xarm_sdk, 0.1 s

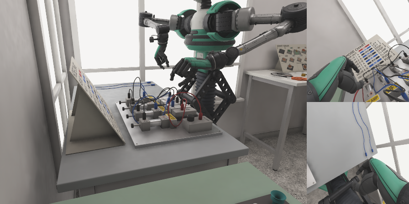R 243 -40 174, -42 26 -87, 37 -82 -43, 14, tips 15 26 124, 15 67 125, 6 43 74, -10 41 66, -21 39 60. L 371 436 190, 57 -16 -81, -81 7 -59, 15, tips 15 -26 124, 15 -68 125, 6 -44 74, -10 -40 66, -21 -39 59. Base. Camera 698 1172 365, -28 -91 -31, -95 30 0
right.set_servo_cartesian([243.2, -40.0, 173.6, -153.8, 14.4, 31.3])
right.set_gripper_position(125)
right.move_thumb(14.8, 26.3, 124.1)
right.move_index(15.2, 67.3, 125.0)
right.move_middle(5.8, 43.5, 74.0)
right.move_ring(-10.1, 40.6, 66.2)
right.move_little(-21.3, 39.2, 59.6)
left.set_servo_cartesian([371.5, 436.0, 190.4, -144.0, -5.1, -98.6])
left.set_gripper_position(129)
left.move_thumb(14.8, -26.1, 124.2)
left.move_index(14.9, -67.8, 124.9)
left.move_middle(6.4, -43.6, 73.8)
left.move_ring(-9.8, -40.0, 65.8)
left.move_little(-21.3, -39.4, 59.3)
base.move(0.0, 0.0, 0.0)

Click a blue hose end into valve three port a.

right.set_servo_cartesian([243.9, -96.2, 159.6, -166.3, 19.3, 23.7])
right.set_gripper_position(128)
right.move_thumb(15.0, 25.8, 124.0)
right.move_index(15.0, 67.2, 125.0)
right.move_middle(5.7, 43.4, 74.0)
right.move_ring(-10.2, 40.7, 66.4)
right.move_little(-20.7, 38.9, 58.7)
left.set_servo_cartesian([371.9, 435.8, 190.7, -144.0, -5.1, -98.6])
left.set_gripper_position(127)
left.move_thumb(14.8, -26.2, 124.2)
left.move_index(14.8, -67.2, 124.8)
left.move_middle(6.3, -43.8, 74.1)
left.move_ring(-9.8, -40.1, 65.9)
left.move_little(-21.1, -39.4, 59.3)
base.move(0.0, -0.1, 0.0)
